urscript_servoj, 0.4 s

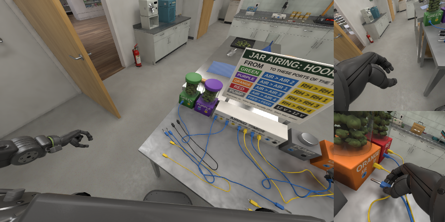R joints 72 90 -125 73 45 -43 152, 269 -754 47, 32 -19 -93, -50 -87 0, 9, tips 13 29 104, 20 50 105, 6 50 105, -9 36 47, -18 35 43. L joints 20 111 -70 123 68 3 46, 332 401 140, 3 -37 -93, -100 -8 0, 21, tips 12 -22 105, 20 -56 105, 6 -56 105, -8 -33 56, -18 -33 50. Torso joints 835. Base. Head 4 50. Camera 128 5 651, 64 4 -77, 7 -100 0
servoj([1.2613, 1.5719, -2.1858, 1.2736, 0.7883, -0.7418, 2.6612]) # right
rq_move(227) # right
set_thumb([0.013, 0.029, 0.104]) # right
set_index([0.020, 0.050, 0.105]) # right
set_middle([0.006, 0.050, 0.105]) # right
set_ring([-0.009, 0.036, 0.047]) # right
set_little([-0.018, 0.035, 0.043]) # right
servoj([0.3512, 1.9434, -1.2247, 2.1453, 1.1809, 0.0589, 0.8098]) # left
rq_move(188) # left
set_thumb([0.012, -0.022, 0.105]) # left
set_index([0.020, -0.056, 0.105]) # left
set_middle([0.006, -0.056, 0.105]) # left
set_ring([-0.008, -0.033, 0.056]) # left
set_little([-0.018, -0.033, 0.050]) # left
set_torso([0.835])
set_base([0.000, 0.000, 0.0000])
set_head([0.0678, 0.8732])

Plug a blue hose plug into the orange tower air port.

servoj([1.2552, 1.5105, -2.1804, 1.1788, 0.8952, -0.7429, 2.5953]) # right
rq_move(255) # right
set_thumb([0.014, 0.047, 0.097]) # right
set_index([0.018, 0.040, 0.102]) # right
set_middle([0.005, 0.041, 0.101]) # right
servoj([0.3517, 1.9437, -1.2256, 2.1456, 1.1809, 0.0594, 0.8095]) # left
set_middle([0.005, -0.057, 0.105]) # left
set_little([-0.017, -0.033, 0.049]) # left
